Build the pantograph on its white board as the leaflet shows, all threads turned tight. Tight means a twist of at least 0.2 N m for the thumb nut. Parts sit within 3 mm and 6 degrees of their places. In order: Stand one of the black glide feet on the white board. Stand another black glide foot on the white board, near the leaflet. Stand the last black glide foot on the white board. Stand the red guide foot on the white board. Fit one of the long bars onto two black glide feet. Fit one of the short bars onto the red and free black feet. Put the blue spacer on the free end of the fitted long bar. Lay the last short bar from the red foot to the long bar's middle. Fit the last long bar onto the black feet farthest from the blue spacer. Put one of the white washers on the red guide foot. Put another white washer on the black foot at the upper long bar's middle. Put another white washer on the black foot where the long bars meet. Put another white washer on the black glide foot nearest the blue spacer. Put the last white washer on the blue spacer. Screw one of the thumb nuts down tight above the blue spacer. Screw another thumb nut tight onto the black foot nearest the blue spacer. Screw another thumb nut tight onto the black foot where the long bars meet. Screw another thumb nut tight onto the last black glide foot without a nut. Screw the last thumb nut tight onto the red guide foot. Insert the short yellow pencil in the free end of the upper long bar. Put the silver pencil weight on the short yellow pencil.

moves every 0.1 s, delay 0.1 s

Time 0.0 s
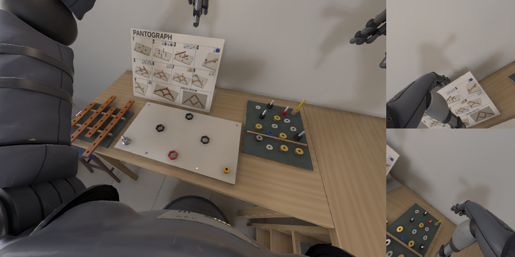C554 R602530329500600500522500598096t515488623i521606624m504606625r487607622l472604602e634527250 L507526373500600500478500402096t515512623i521394624m504394625r487393622l472396602e434515324 E513555

hold
B500500498
B500500491
B500500482
B500500473
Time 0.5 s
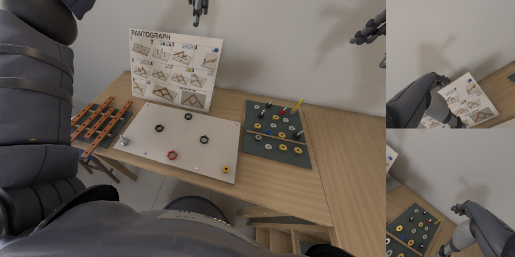C554 R602530329500600500522500598096t515488623i521606624m504606625r487607622l472604602e634527250 L507526373500600500478500402096t515512623i521394624m504394625r487393622l472396602e434515324 E513555

R502500499 L502500499 B500500466
B500500458
B500500451
R500500499 L501499500 B500500445
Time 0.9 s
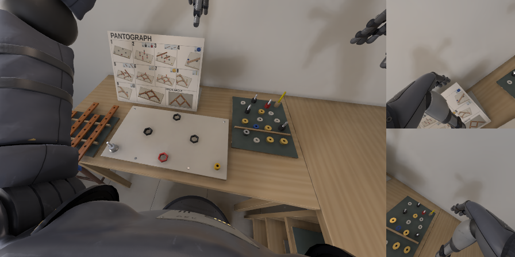C554 R602530329500600500522500598096t515488623i521606624m504606625r487607622l472604602e634527250 L507526373500600500478500402096t515512623i521394624m504394625r487393622l472396602e434515324 E513555

B500500439
R501500499 L501500499 B500500433
B500500429
B500500426
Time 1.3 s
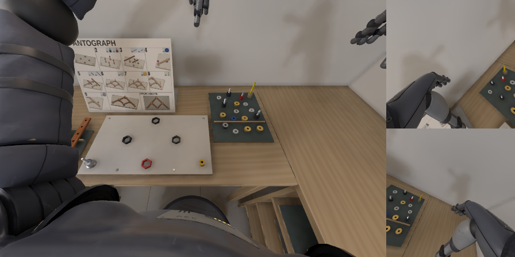C554 R602530328500600500522500598096t515488623i521606624m504606625r487607622l472604602e634527249 L507526372500600500478500402096t515512623i521394624m504394625r487393622l472396602e434515324 E513555

B500500423
R500499499 L500499500 B500500421
B500500420
B500500419
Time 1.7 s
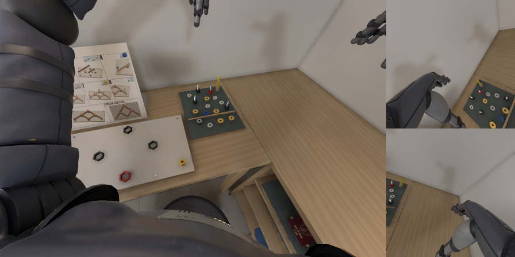C554 R603530328500600500522500598096t515488623i521606624m504606625r487607622l472604602e634527249 L507526373500600500478500402096t515512623i521394624m504394625r487393622l472396602e435515324 E513555

L500500499 B500500420
B500500422
B500500425
B500500429
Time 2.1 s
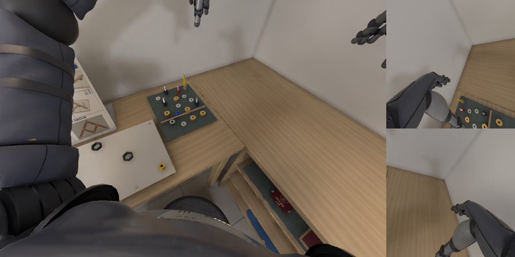C554 R603530328500600500522500598096t515488623i521606624m504606625r487607622l472604602e634527249 L507526373500600500478500402096t515512623i521394624m504394625r487393622l472396602e435515324 E513555

R499500500 B500500434
B500500439
B500500445
L498499500 B500500451
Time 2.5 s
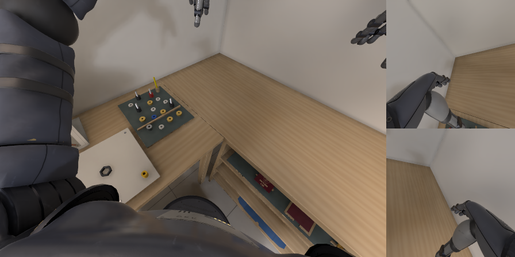C554 R602530328500600500522500598096t515488623i521606624m504606625r487607622l472604602e634527249 L507526373500600500478500402096t515512623i521394624m504394625r487393622l472396602e435515324 E513555

B500500458
B500500466
R498500501 L499500500 B500500474
B500500482
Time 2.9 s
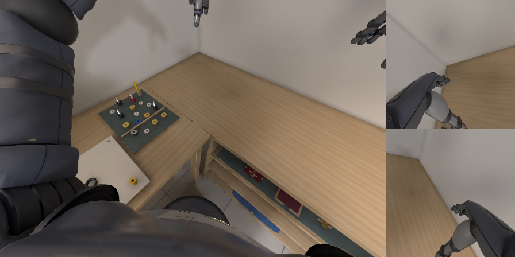C554 R602530329500600500522500598096t515488623i521606624m504606625r487607622l472604602e634527250 L507526373500600500478500402096t515512623i521394624m504394625r487393622l472396602e434515324 E513555

L498500500 B500500491
B496500498
B485500500
B470500500
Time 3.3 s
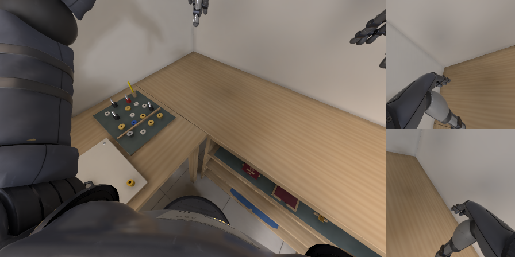C554 R602530329500600499522501598096t515488623i521606624m504606625r487607622l472604602e634527248 L507526372500600499478499402096t515512623i521394624m504394625r487393622l472396602e434515322 E513555

B457500500
B449500499
B445500499
B446500499
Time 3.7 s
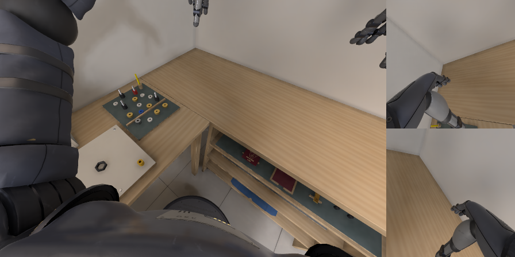C554 R602530329500600500522500598096t515488623i521606624m504606625r487607622l472604602e634527250 L507525373500600500478500402096t515512623i521394624m504394625r487393622l472396602e434515324 E513555

B453500499
L500502502 B465500499
B479500499
B493500501
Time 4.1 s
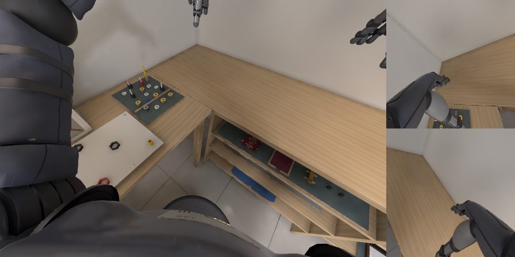C554 R602529329500600501522499597096t515488623i521606624m504606625r487607622l472604602e634527251 L507525373500600500478501402096t515512623i521394624m504394625r487393622l472396602e434515325 E513555

B500500506
B502500514
B501500523
R497498499 L497498498 B500500531
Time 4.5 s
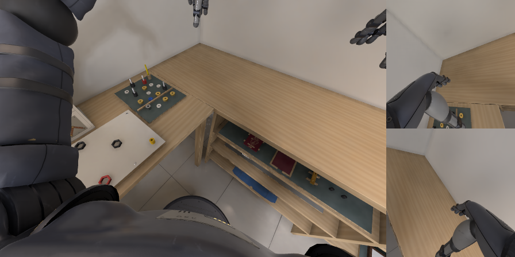C554 R602530329500600500522500598096t515488623i521606624m504606625r487607622l472604602e634527249 L507526373500600500478500402096t515512623i521394624m504394625r487393622l472396602e434515323 E513555

B499500539
B500500546
B500500552
L499500500 B500500557
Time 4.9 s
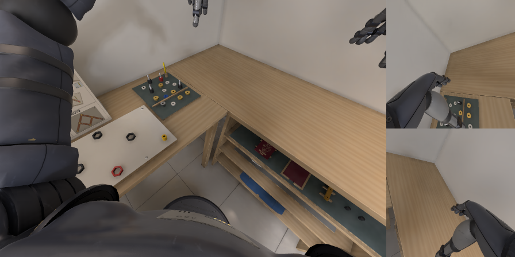C554 R602530329500600500522500598096t515488623i521606624m504606625r487607622l472604602e634527250 L506526373500600500478500402096t515512623i521394624m504394625r487393622l472396602e434515324 E513555

B500500563
R498499499 B500500568
B500500572
B500500575
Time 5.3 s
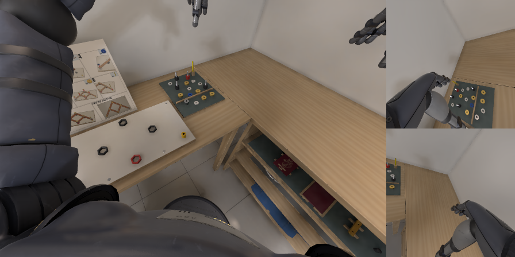C554 R602530329500600500522500598096t515488623i521606624m504606625r487607622l472604602e634527250 L506526373500600500478500402096t515512623i521394624m504394625r487393622l472396602e434515324 E513555

B500500578
B500500580
R499499500 B500500581
L499500500 B500500581
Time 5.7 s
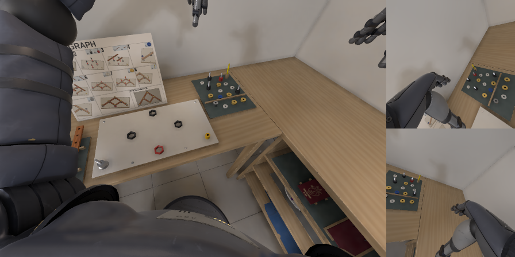C554 R602530329500600500522500598096t515488623i521606624m504606625r487607622l472604602e634527250 L506526373500600500478500402096t515512623i521394624m504394625r487393622l472396602e434515324 E513555

B500500581
B500500579
B500500576
B500500573
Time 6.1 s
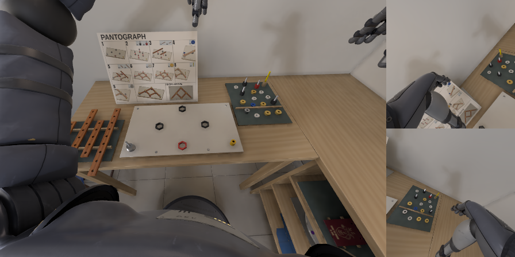C554 R602530329500600500522500598096t515488623i521606624m504606625r487607622l472604602e634527250 L506526373500600500478500402096t515512623i521394624m504394625r487393622l472396602e434515324 E513555

B500500570
B500500565
B500500559
R501500499 L501499499 B500500552
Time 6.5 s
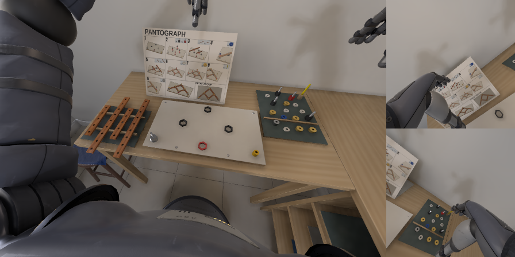C554 R602530329500600500522500598096t515488623i521606624m504606625r487607622l472604602e634527250 L506526373500600500478500402096t515512623i521394624m504394625r487393622l472396602e434515324 E513555

B500500546
B500500539
R501500499 B500500532
L501500500 B500500524
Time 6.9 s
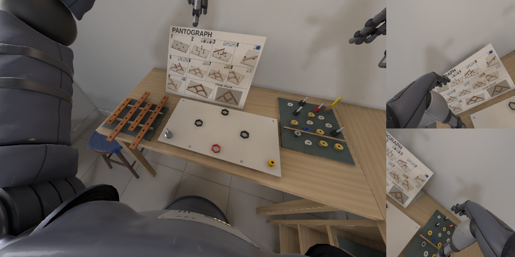C554 R602530329500600500522500598096t515488623i521606624m504606625r487607622l472604602e634527250 L506526373500600500478500402096t515512623i521394624m504394625r487393622l472396602e434515324 E513555

B500500516
R501500499 L502500499 B500500508
hold
hold
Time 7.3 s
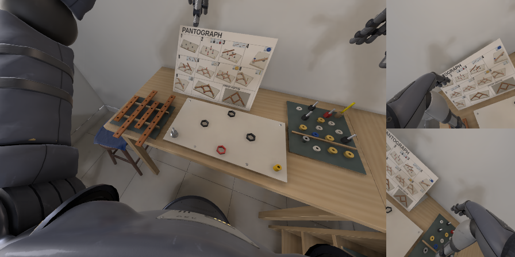C554 R602530329500600500522500598096t515488623i521606624m504606625r487607622l472604602e634527250 L507526373500600500478500402096t515512623i521394624m504394625r487393622l472396602e434515324 E513555

hold
hold
E497500
E479498
E451496
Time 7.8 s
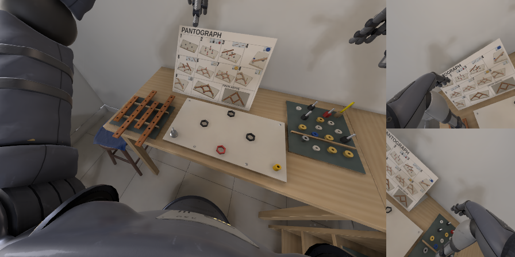C554 R600530331500600500520500598096t515488623i521606624m504606625r487607622l472604602e633527253 L503526373500600500480500402096t515512623i521394624m504394625r487393622l472396602e432515322 E512554

E427494
E422493
E440495
hold
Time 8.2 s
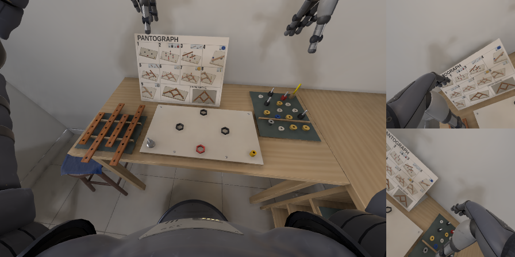C553 R566530355500600500490500599096t515488623i521606624m504606625r487607622l472604602e621528291 L461526366500600500510500401096t515512623i521394624m504394625r487393622l472396602e408516297 E494553

hold
hold
hold
hold
hold
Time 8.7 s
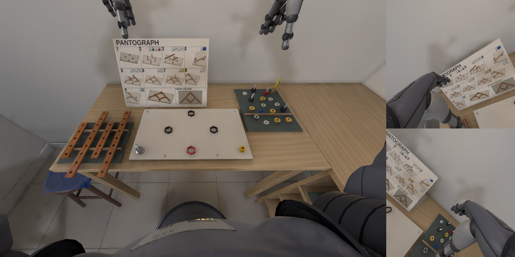C552 R559530358500600500485500599096t515488623i521606624m504606625r487607622l472604602e618528296 L455526364500600500515500401096t515512623i521394624m504394625r487393622l472396602e405516292 E491553

hold
R500498500 L500498500
R500494500e500494500 L500494500e500494500
R500487499e500487500 L500487500e500487500
R500481499e500482500 L500481499e500482500
R500477499e499479501 L500477499e501479500
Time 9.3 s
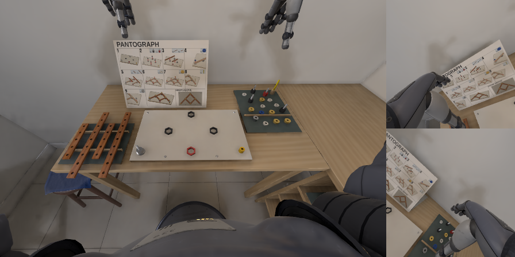C552 R559530358500600500485500599096t515488623i521606624m504606625r487607622l472604602e618526297 L455526364500600500515500401096t515512623i521394624m504394625r487393622l472396602e405514292 E491553

R500475500e498477501 L500475500e502477500
R500477500e499478500 L500477500e501479500
R500480500e500480500 L500480500e500480500
R500481500e500481500 L500481500e499480500
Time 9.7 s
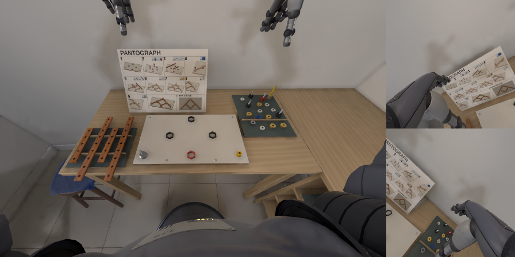C552 R559528358500600500485500599096t515488623i521606624m504606625r487607622l472604602e617525297 L455524364500600500515500401096t515512623i521394624m504394625r487393622l472396602e406514292 E491553

R500480500e500480500 L500480500e499480500
R500479500e500479500 L500479500e500480500
R500479499e500479500 L500479499e500480500
R500480499e500480500 L500480499e499480500
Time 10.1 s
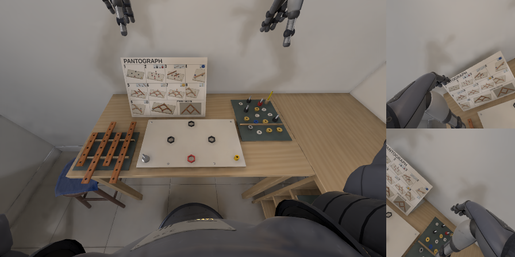C552 R559529358500600500485500599096t515488623i521606624m504606625r487607622l472604602e617526297 L455524364500600500515500401096t515512623i521394624m504394625r487393622l472396602e406514292 E491553

R500479500e500479500 L499479500e499479500
R500479500e500478500 L499479500e500478500
R500479500e500479500 L500479500e500479500
R500480500e500479500 L500480500e500479500
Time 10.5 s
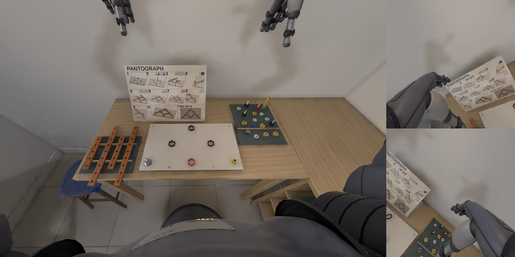C552 R559529358500600500485500599096t515488623i521606624m504606625r487607622l472604602e617526297 L455525364500600500515500401096t515512623i521394624m504394625r487393622l472396602e406514292 E491553

R500480500e500479500 L500480500e500480500
R500483499e501481499 L500483500e499482500
R500488499e502486499 L500489500e498486500
R500495500e501493499 L500495500e498493500
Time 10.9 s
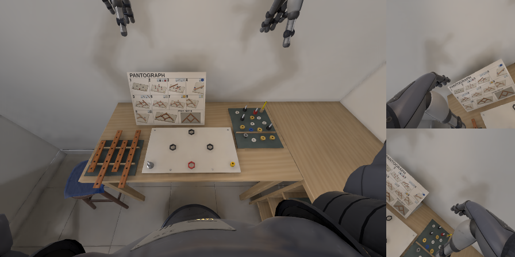C552 R559530358500600500485500599096t515488623i521606624m504606625r487607622l472604602e618527297 L455525364500600500515500401096t515512623i521394624m504394625r487393622l472396602e405515292 E491553

hold
L500500500
hold
hold
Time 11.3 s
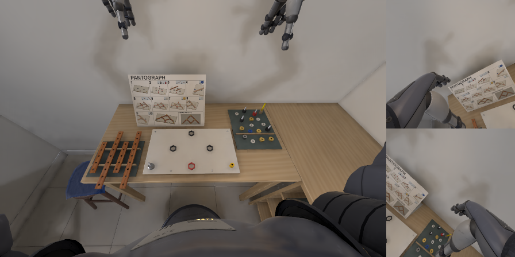C552 R559531358500600500485500599096t515488623i521606624m504606625r487607622l472604602e618528296 L455526364500600500515500401096t515512623i521394624m504394625r487393622l472396602e405516292 E491553

hold
R499500499500500501500
R496502499499500503500
R492504499498500506500
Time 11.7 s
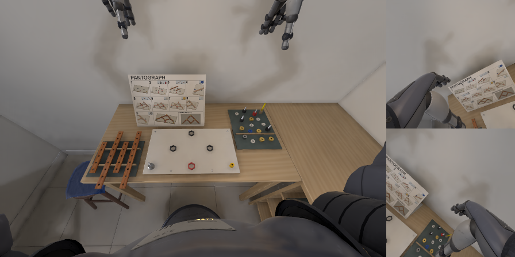C552 R559531358499600500485500599096t515488623i521606624m504606625r487607622l472604602e618528296 L455526364500600500515500401096t515512623i521394624m504394625r487393622l472396602e405516292 E491553

R487507497496501510500
R482509495494501514500
R478509493492502518500e504506497
R474509491490503522500e505507496
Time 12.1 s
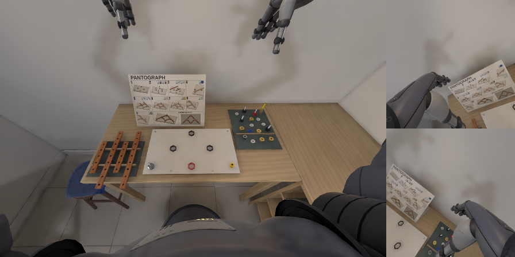C552 R551534356481598492485505599096t515488623i521606624m504606625r487607622l472604602e619531296 L455526364500600500515500401096t515512623i521394624m504394625r487393622l472396602e405516292 E491553

R471508489487505525500e506510496
R469506486483506528500e506512496
R469501484479507531500e507514495
R470496484475509534500e507514494
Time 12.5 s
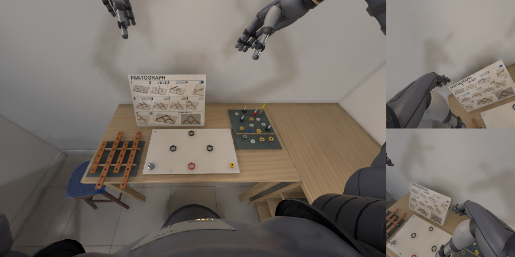C552 R537536350444579475488522597096t515488623i521606624m504606625r487607622l472604602e622536294 L455526364500600500515500401096t515512623i521394624m504394625r487393622l472396602e405516292 E491553

R472491485470511535500e508513492
R476485487464513536500
R481480491459514537500
R489477497455515538500
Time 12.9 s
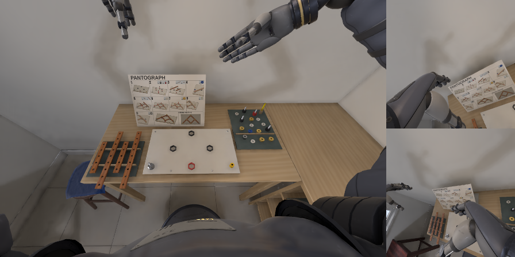C552 R524529343409521463482560578096t515488623i521606624m504606625r487607622l472604602e625542291 L455526364500600500515500401096t515512623i521394624m504394625r487393622l472396602e405516292 E491553

R497477505450516538500
R506480514446515537500
R514485522442515537500
R521494529439514537500
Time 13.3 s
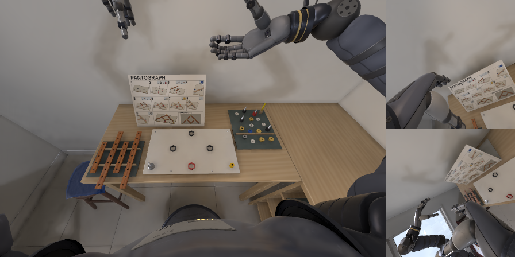C552 R524517348413450500452584525096t515488623i521606624m504606625r487607622l472604602e629548285 L455526364500600500515500401096t515512623i521394624m504394625r487393622l472396602e405516292 E491553

R526505533438514537500
R531518535437514537500
R535531535436514538500
R538543532437515538500
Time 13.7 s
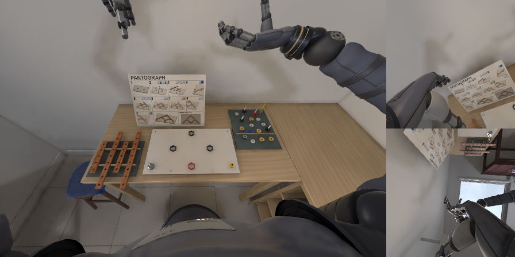C552 R538522366455447572412540474096t515488623i521606624m504606625r487607622l472604602e633551278 L455526364500600500515500401096t515512623i521394624m504394625r487393622l472396602e405516292 E491553

R540554525439517537500
R540562516442519535500
R540566506445521533500
R540567496449523531500
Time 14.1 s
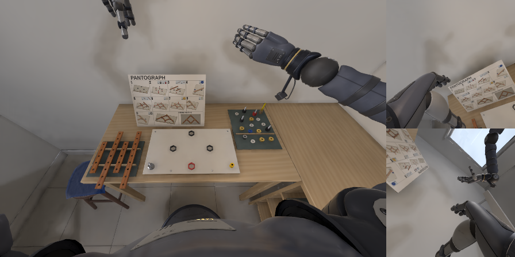C552 R557550377492518598405468498096t515488623i521606624m504606625r487607622l472604602e636551269 L455526364500600500515500401096t515512623i521394624m504394625r487393622l472396602e405516292 E491553

R540566488453526528500
R538562480457528525500
R536556473461528521500
R533550469466527517500
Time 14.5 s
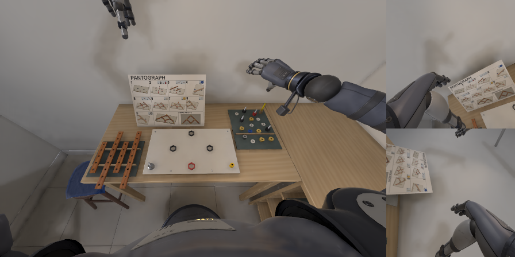C552 R575581369505578563436454562096t515488623i521606624m504606625r487607622l472604602e638547261 L455526364500600500515500401096t515512623i521394624m504394625r487393622l472396602e405516292 E491553

R530542468470526514500
R526535468474525511500
R522528470479522508500
R518522473483519505500
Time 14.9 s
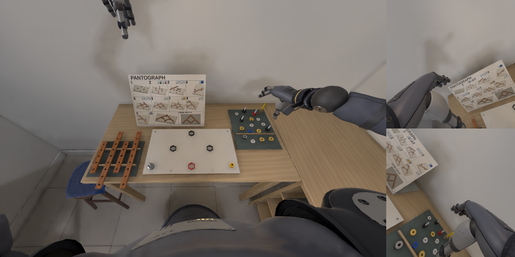C552 R588599354503598522475480595096t515488623i521606624m504606625r487607622l472604602e639543255 L455526364500600500515500401096t515512623i521394624m504394625r487393622l472396602e405516292 E491553

R515516477486515504500
R510511482489511503500
R507507488493508501500
R503503494496504500500
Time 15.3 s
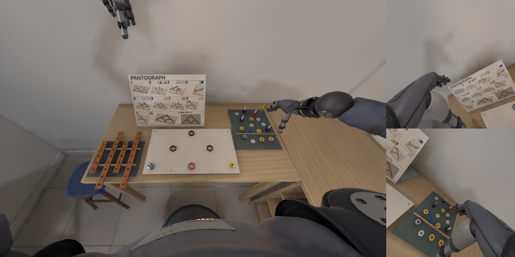C552 R594606343500600502497498600096t515488623i521606624m504606625r487607622l472604602e639541252 L455526364500600500515500401096t515512623i521394624m504394625r487393622l472396602e405516292 E491553

hold
hold
hold
R500500500
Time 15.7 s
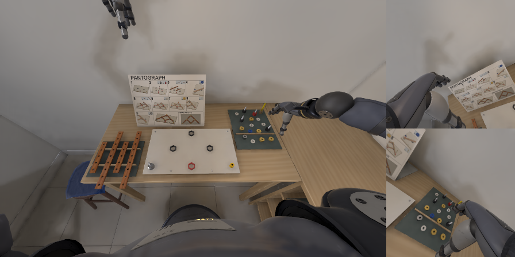C552 R594607342500600500499500600096t515488623i521606624m504606625r487607622l472604602e639541253 L455526364500600500515500401096t515512623i521394624m504394625r487393622l472396602e405516292 E491553

hold
Ri499500500m500490500r500497501
Ri497500500m500466493r500476499l501488505
Ri495500500m501445471r501442481l505457504
Ri495500500m502450457r502440455l507437481
Rm502472461r502461450l505449456
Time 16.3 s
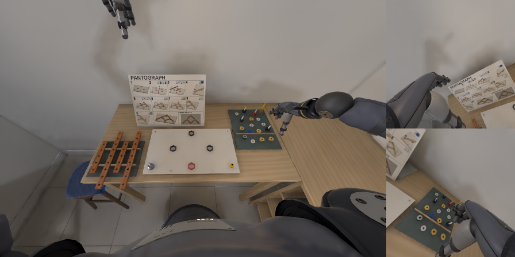C552 R594607342500600500499500600075t515488623i517605624m505552599r488551604l476561606e639541253 L455526364500600500515500401096t515512623i521394624m504394625r487393622l472396602e405516292 E491553

Rm501492479l503477458
Rm501497492r501499488
Rm500500495l500501491
Rm500500496r501500498l500501496
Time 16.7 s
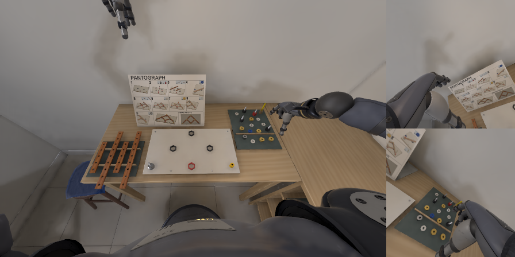C552 R594607342500600500499500600071t515488623i515605624m506543577r490540570l479538563e639541253 L455526364500600500515500401096t515512623i521394624m504394625r487393622l472396602e405516292 E491553

R499502503t500508502i500486502r500500496l500501497 L498502499500501500500t500492501i500508501m500508500r500509500l500506503
R497505509t500512502i500483502 L494507497500502500500t500489501i500512501m500512500r500512500l500509505
R493511518500499500500t500511501i500485501 L487516493500503500500t500488501i500513501m500512500r500512500
R489518529t500511500i500489500 L478526490500506500500t500488500i500511500m500512500r500512500l501506503
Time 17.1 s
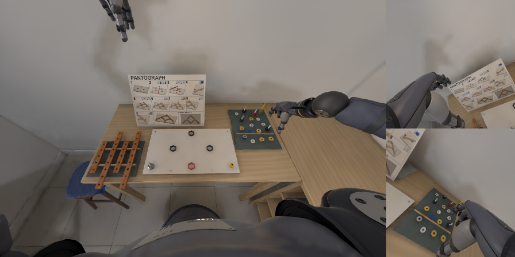C552 R593609347500600500498500600053t515498625i515589626m506544575r490540567l478539560e638545257 L452530362500600500513500401081t515502624i521406625m504405625r488404622l472403606e400519291 E491553

R485522538500499500500t500509500i500489500 L472533488500508500500t500488500i500511500m500512500r500512500l501508503
R483525542500498500500t500510500i500489500 L469537486500509500500t500488500i500511500m500512500r500512500l501510502
R483526543501498500500t500510500i500489500 L469538484500509499500t500488500i500511500m500512500r500512500l500511501
R484526544t500509500i500495500 L469538484499509499500t500496500i500501500m500501500r500505500l500508500e467524470
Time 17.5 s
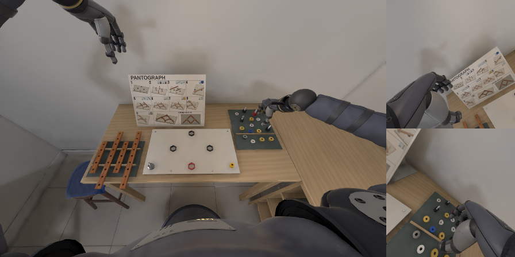C552 R586620364500600499496501600035t515510625i515577626m506544575r490540566l478539560e633560274 L439546356500600501499501400053t515488624i521420626m504419625r488419622l473415609e385531281 E491553

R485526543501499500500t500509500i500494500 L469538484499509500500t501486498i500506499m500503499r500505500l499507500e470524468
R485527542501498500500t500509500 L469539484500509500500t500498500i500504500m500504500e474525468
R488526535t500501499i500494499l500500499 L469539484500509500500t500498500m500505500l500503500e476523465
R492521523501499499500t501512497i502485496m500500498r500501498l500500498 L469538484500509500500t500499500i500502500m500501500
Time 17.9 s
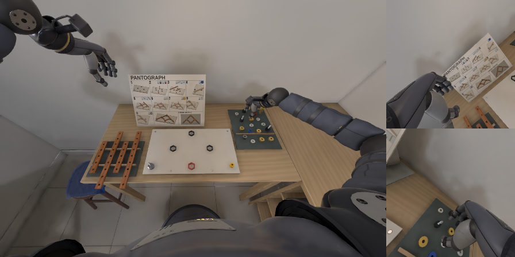C552 R579632382499600499494501600022t515519625i515571626m506543574r490540566l478539560e622572289 L425563349500600500485500401042t516481624i521425625m504424625r488424622l472422609e373542266 E491553

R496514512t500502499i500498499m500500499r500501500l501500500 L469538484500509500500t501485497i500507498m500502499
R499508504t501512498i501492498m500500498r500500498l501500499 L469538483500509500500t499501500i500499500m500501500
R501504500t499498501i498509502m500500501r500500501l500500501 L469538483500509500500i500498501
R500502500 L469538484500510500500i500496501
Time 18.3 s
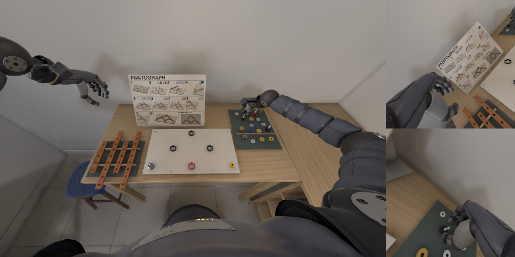C552 R578637386500600500493500600011t516527623i516563624m506543573r490540565l479539559e619575292 L412580342500600500472500404038t515478624i521426625m504425625r488424622l472422609e366549250 E491553

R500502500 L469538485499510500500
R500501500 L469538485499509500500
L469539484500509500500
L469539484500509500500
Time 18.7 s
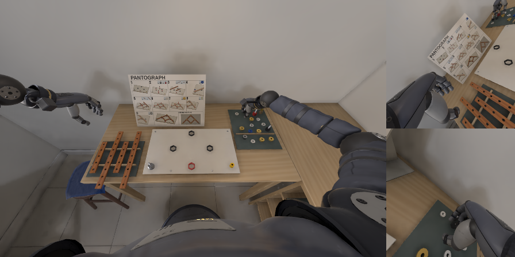C552 R578637385500600500493500600019t515523624i515571625m506543574r490540566l478539560e619575292 L398598335500600500458500409042t515482624i521425625m504425625r488424622l472422609e364552237 E491553

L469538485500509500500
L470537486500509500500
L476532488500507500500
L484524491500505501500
